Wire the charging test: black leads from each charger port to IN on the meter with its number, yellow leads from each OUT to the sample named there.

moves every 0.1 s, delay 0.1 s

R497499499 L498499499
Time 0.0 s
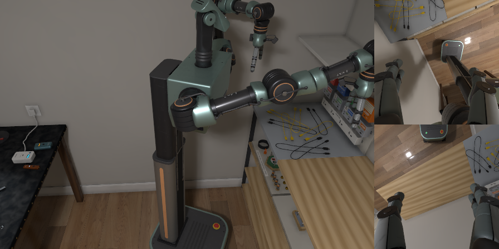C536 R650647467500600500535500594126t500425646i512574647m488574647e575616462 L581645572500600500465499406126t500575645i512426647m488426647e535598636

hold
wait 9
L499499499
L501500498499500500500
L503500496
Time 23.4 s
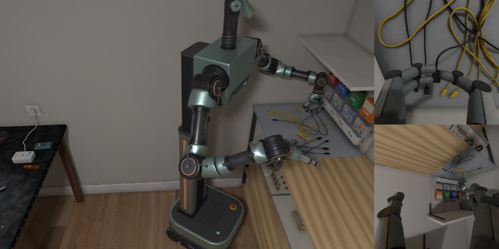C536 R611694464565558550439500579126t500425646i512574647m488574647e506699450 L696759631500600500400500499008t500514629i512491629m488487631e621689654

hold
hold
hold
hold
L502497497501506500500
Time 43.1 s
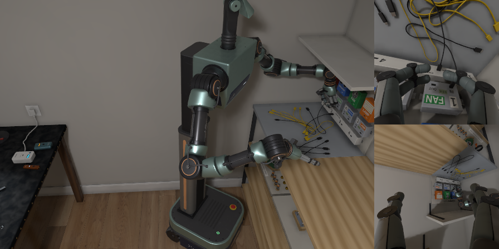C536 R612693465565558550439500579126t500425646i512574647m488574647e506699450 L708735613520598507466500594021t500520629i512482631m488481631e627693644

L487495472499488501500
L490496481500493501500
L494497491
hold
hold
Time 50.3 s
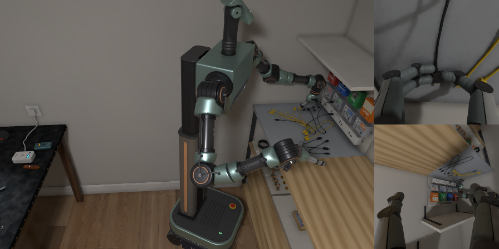C536 R621700470560558555432500574126t500425646i512574647m488574647e517705447 L703772655500599510400501493012t500517629i512490629m488485630e625698646

Li500503501
Lt500499500i500499501
Lt500492496i500504498m500506497
Lt500485492i500509495m500512494
Lt500481488i500514492m500516491
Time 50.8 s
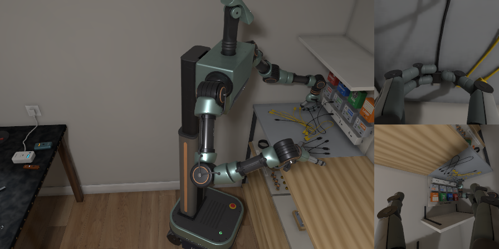C536 R621700470560558555432500574126t500425646i512574647m488574647e517705447 L703772655500599510400500493008t500514628i512492628m488486630e625698646

Lt500482488m500516491
Lt500482488
Li500515492m500517491
Lt500482488
L498500500
L498491498
L498479495t500481487m500518490
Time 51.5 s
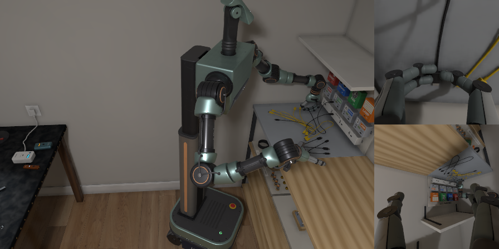C536 R621700470560558555432500574126t500425646i512574647m488574647e517705447 L702772655499599510400500493007t500514629i512492629m488487630e624698647

L499462493
L499453491500503500500
L499456491500516500500
L499468493501529500500
L501476495502537500500
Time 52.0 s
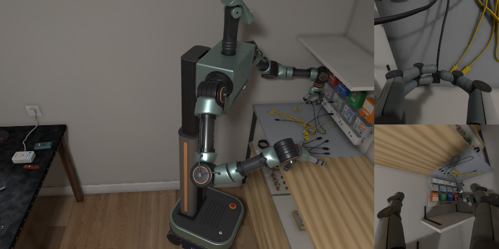C536 R621700471560558555432500574126t500425646i512574647m488574647e517705447 L702753651501599511400500507007t500514629i512492629m488487631e622693654

L503482498502540500500
L505494500501540500500
L507504503501539499500
L507511504501540499500
L508512505501541499500
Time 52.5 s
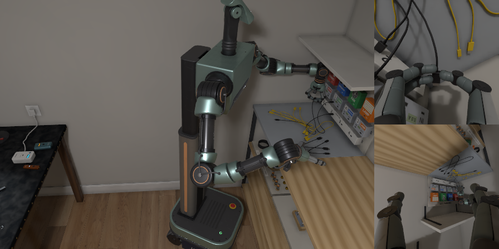C536 R621700470560558555432500574126t500425646i512574647m488574647e517705447 L706750651510599510429500570007t500514629i512492629m488487631e621692657

L510512504501540498500
L512512503501538498500
L514513503501533498500
L517513502501525499500
L517511502501513499500
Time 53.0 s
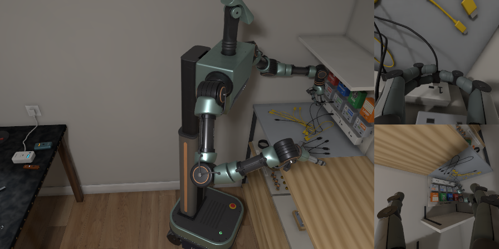C536 R621700471560558555432500574126t500425646i512574647m488574647e517705447 L712757653516599502486500599007t500514629i512492629m488487631e624693652

L514510501
L508505501
L502500500500500500500
hold
hold
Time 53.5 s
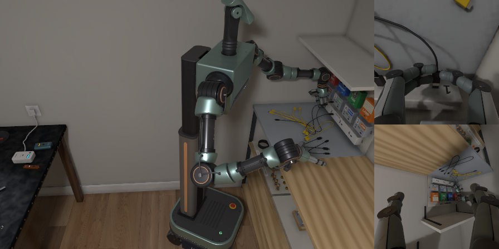C536 R621700470560558555432500574126t500425646i512574647m488574647e517705447 L718760653516599501493500600007t500514629i512492629m488487631e629693647

L498499500
hold
hold
hold
L500499500
L502499500
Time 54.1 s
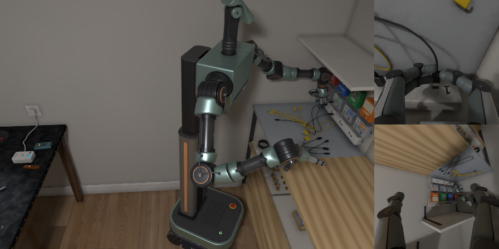C536 R621700471560558555432500574126t500425646i512574647m488574647e517705447 L718761653517599501493500600007t500514629i512492629m488487631e629693647

L504499499
L504499500
L504499500
L504499500
L505499500
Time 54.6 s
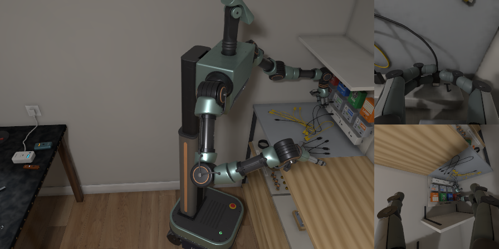C536 R621700471560558555432500574126t500425646i512574647m488574647e517705447 L720761653516599501493500600007t500514629i512492630m488487631e632692644

L506499500
Lt500480486i500516490
hold
hold
L504498501
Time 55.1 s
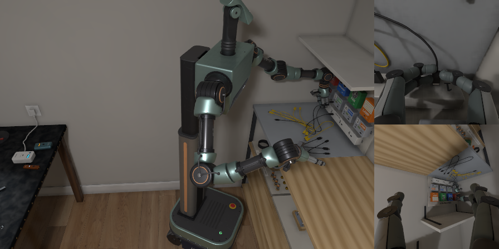C536 R620700470560558555432500574126t500425646i512574647m488574647e517705447 L721761653516599501493500600007t500514629i512492630m488487631e634691642

hold
L505498501
L506497500
L507497500
L508497501
hold
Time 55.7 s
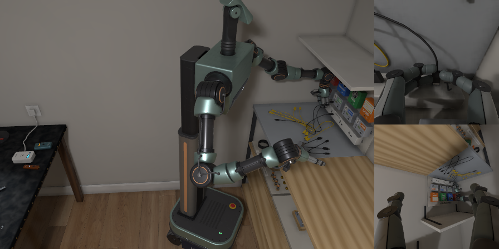C536 R620700470560558555432500574126t500425646i512574647m488574647e517705447 L721761653516599501493500600007t500514629i512492630m488486631e635690641

L507497500
hold
hold
L507497500
L508498500
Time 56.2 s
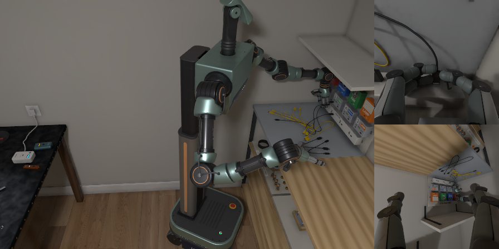C536 R620700470560558555432500574126t500425646i512574647m488574647e517705447 L722761653516599501493500600007t500513629i512492630m488486631e635690640

L509498500
L509498500
hold
hold
L505498501
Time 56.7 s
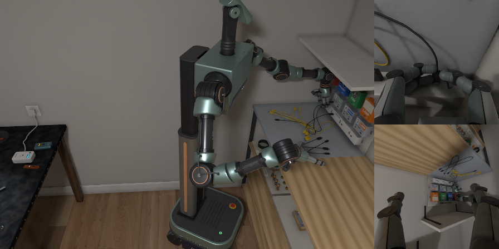C536 R620700470560557555432500574126t500425646i512574647m488574647e517705447 L722761653516599501493500600007t500513629i512492630m488486631e637689639

L502498500i500516490
Lt500486491i500510494m500513493
L502498500t500497497i500498498m500503497
Lt500506500i500490501m500495500
Lt500507501i500488501m500494500
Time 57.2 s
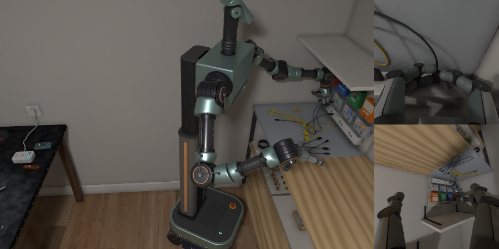C536 R621700470560558555432500574126t500425646i512574647m488574647e517705447 L722760653516599501493500600008t500514629i512491629m488486631e635690641

Lt500507502i500488502m500494500
Lt500503501i500491501m500497500
Li500498501m500499500
L496498500i500501500
L488495500500499499500i500503500
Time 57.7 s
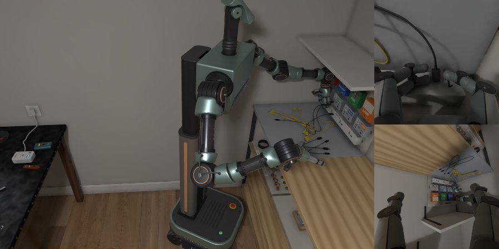C536 R621700471560558555432500574126t500425646i512574647m488574647e517705447 L723760653517599501493500600024t500521630i512479631m488481630e635690641

L478491498501498500500
L468488493502496501500
L462486488504495501500t500501500i500499500m500499500
L458487478508493503500t500509500i500490500m500491500
L455487467513489506500t500514503i500482507m500482507
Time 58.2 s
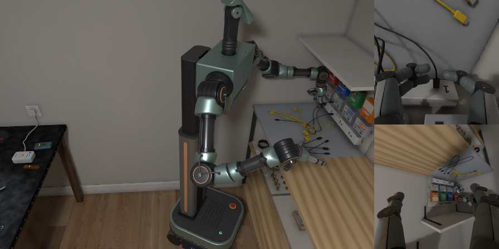C536 R621700471560558555432500574126t500425646i512574647m488574647e517705447 L709756650516598507487495599024t500521630i512480631m488480631e619694656

L461489456511488505500t500516509i500479513m500479513
L471489448502490502500t500515512
L478490442495491499500i500493506m500493506
L483491442491492497500
L483493442489493496500
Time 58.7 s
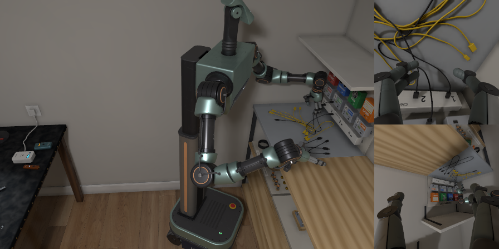C536 R621700470560558555432500574126t500425646i512574647m488574647e517705447 L693751625510598516470488595068t500543642i512458644m488458643e615705648

L481495442488494496500
L479497444488495496500
L477499443488496495500
L479504449490497495500
L483511460492498497500
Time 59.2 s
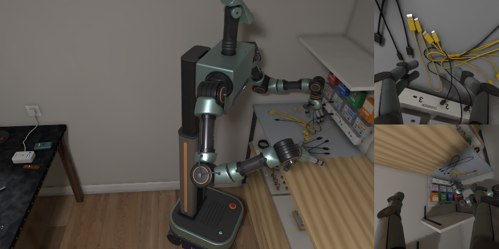C536 R621700470560558555432500574126t500425646i512574647m488574647e517705447 L683749595518598497461509592068t500543643i512458644m488458644e607715635

L489515472495499498500
L494516483497500499500
L497512492498500499500
hold
hold
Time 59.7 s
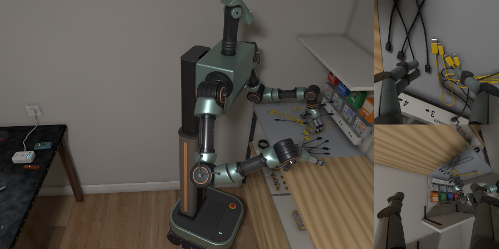C536 R621700470560558555432500574126t500425646i512574647m488574647e517705447 L680756584521597491460517590068t500543643i512458644m488458644e601720628

hold
hold
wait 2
L500506504
L500514507
L500518507
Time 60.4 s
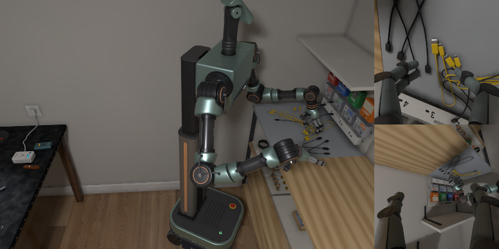C536 R621700470560558555432500574126t500425646i512574647m488574647e517705447 L680758584521597491460517590068t500543643i512458644m488458644e601720629

L500515503
L499512501
L499509500
L499505500
L499503500
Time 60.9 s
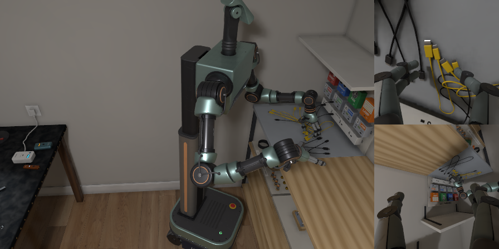C536 R621700470560558555432500574126t500425646i512574647m488574647e517705447 L680764586521597491460517590068t500543643i512458644m488458644e599721629

hold
L500503501
hold
hold
hold
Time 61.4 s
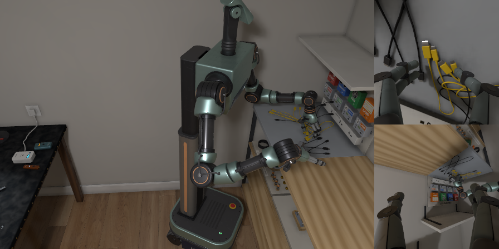C536 R621700470560558555432500574126t500425646i512574647m488574647e517705447 L680765586521597491460516590068t500543643i512458644m488458644e599721628

L496500502
L490501504
L487501505t500499500
L486499505
L490498504
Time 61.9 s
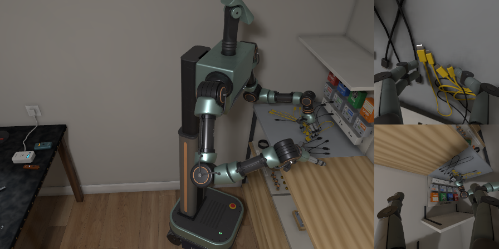C536 R621700470560558555432500574126t500425646i512574647m488574647e517705447 L676766587521597491460517590068t500543643i512458644m488458644e595721632

L495499502t500501500
Lt500501500
hold
hold
L499499501
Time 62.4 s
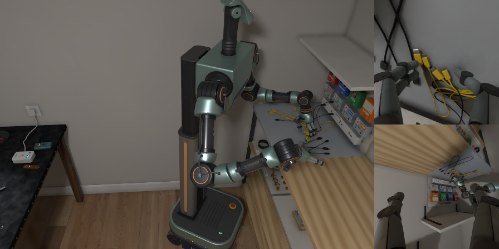C536 R621700470560558555432500574126t500425646i512574647m488574647e517705447 L675766587521597491460517590068t500543643i512458644m488458644e595721633

hold
hold
hold
hold
hold
